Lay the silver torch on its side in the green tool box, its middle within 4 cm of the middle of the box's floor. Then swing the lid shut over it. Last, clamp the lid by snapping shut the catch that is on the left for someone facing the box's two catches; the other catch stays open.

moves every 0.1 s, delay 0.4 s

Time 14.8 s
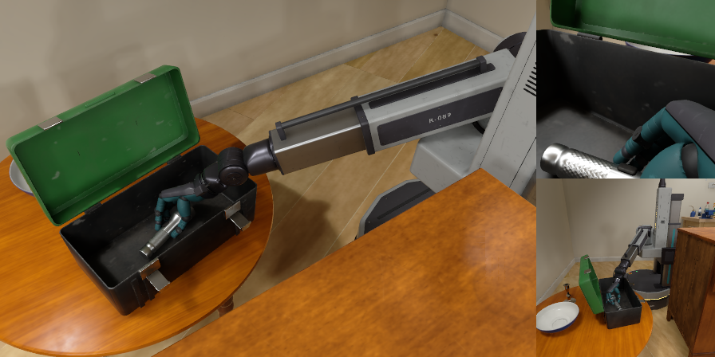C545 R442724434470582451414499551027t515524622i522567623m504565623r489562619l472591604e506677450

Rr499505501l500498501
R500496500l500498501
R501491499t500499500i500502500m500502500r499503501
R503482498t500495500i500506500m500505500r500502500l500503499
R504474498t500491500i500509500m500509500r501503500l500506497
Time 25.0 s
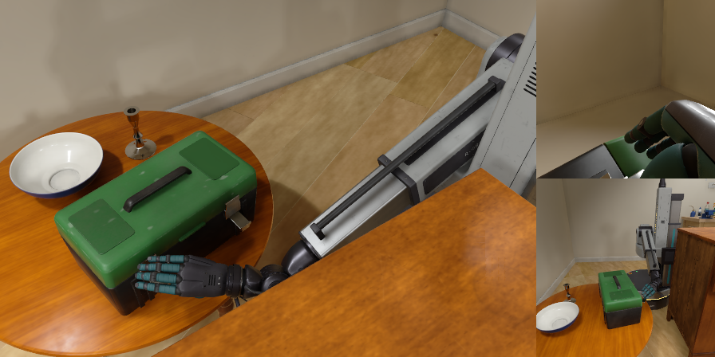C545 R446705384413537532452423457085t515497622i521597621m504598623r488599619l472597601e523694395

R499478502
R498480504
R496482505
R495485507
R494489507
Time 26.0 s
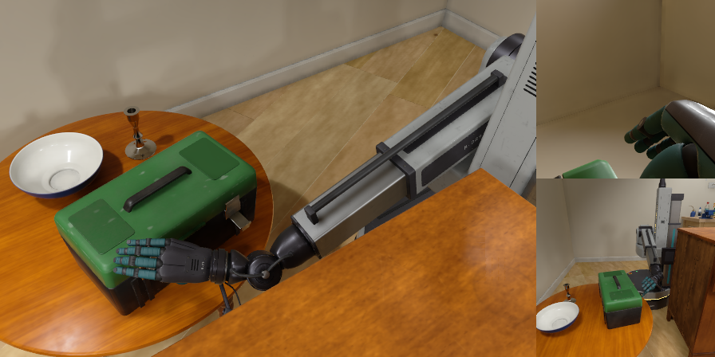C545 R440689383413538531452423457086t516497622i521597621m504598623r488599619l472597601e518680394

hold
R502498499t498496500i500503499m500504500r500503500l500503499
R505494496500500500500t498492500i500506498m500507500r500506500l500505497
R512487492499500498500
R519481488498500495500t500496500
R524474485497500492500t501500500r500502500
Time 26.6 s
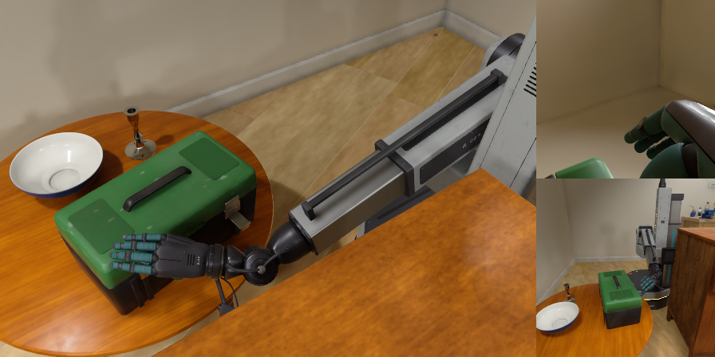C545 R439688384413538532452423458086t516497622i521597621m504598623r488599619l472597601e517679395

R526470485496500490500r500501500
R527468485496500489500
R525470487497500489500
R518478491497500492500
R511485494498500495500
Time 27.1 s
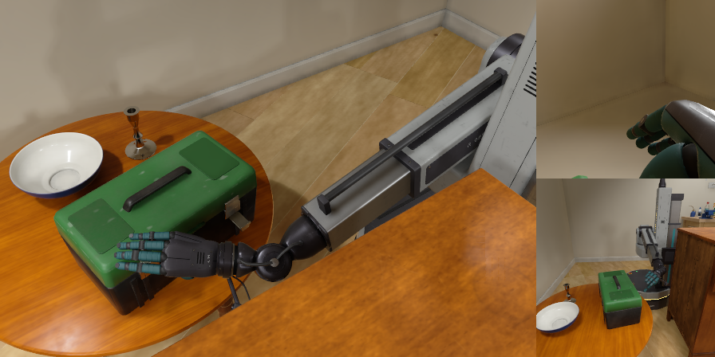C545 R446680379416544531446426460093t514489622i521603619m504605623r487605619l472602598e524669391

R505492498
R502497500
hold
hold
hold
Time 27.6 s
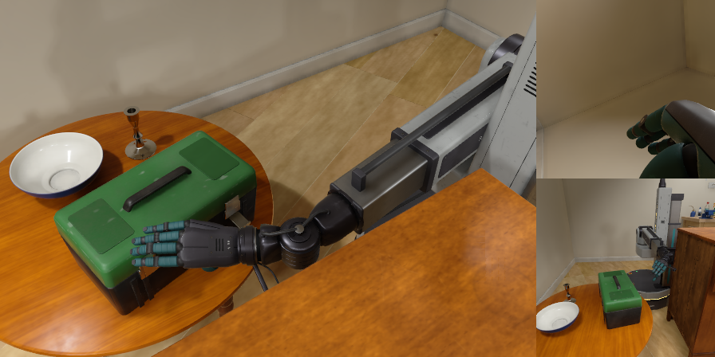C545 R457668372424559528435433464093t515490622i521603619m504605623r487606619l472602598e533651387

hold
hold
hold
hold
hold
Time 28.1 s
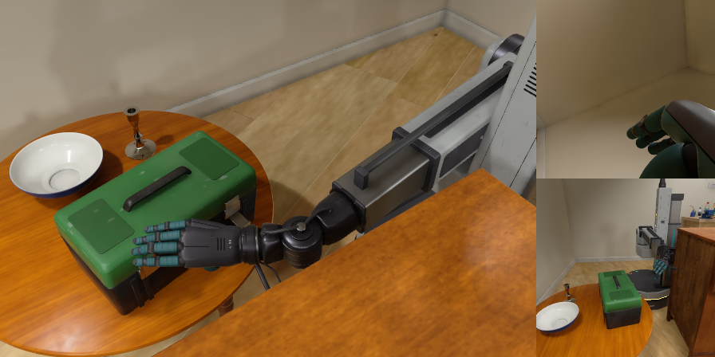C545 R458668372425560528434434464093t515490622i521603619m504605623r487606619l472602598e534650386

hold
hold
hold
hold
hold
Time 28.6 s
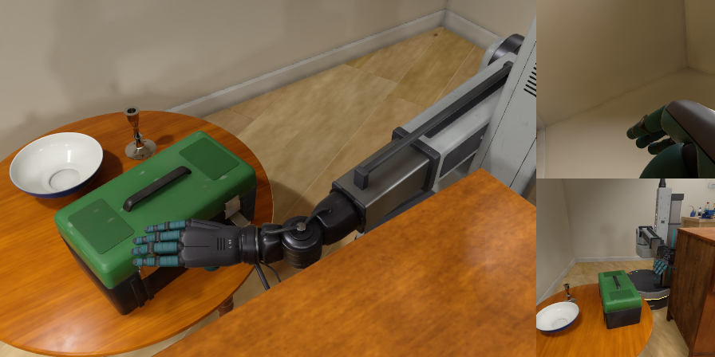C545 R458668372425560528434434464093t515490622i521603619m504605623r487606619l472602598e534650386

done
